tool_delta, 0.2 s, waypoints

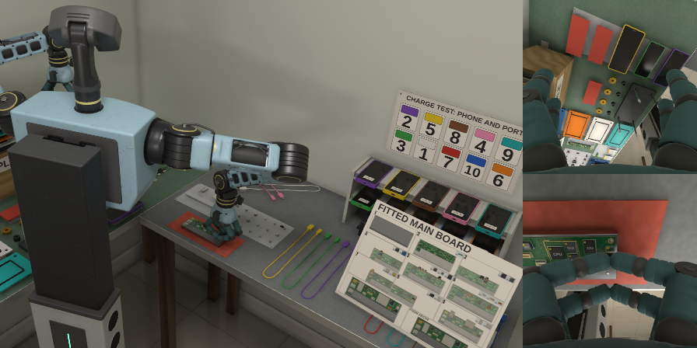R -46 1111 1349, -5 100 -8, 82 0 -57, 0, tips 19 -7 109, 19 8 109, -19 7 109, -19 -7 108. L -595 805 1637, 0 100 0, 97 0 -25, 112, tips 19 66 131, 19 -66 131, -19 -66 131, -19 66 131. Base. Camera 1982, 4 53 84, 100 -7 0

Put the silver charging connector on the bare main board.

R501500508500500500500t500501499i500498498m500500499r500502499 L500500500 B500500500
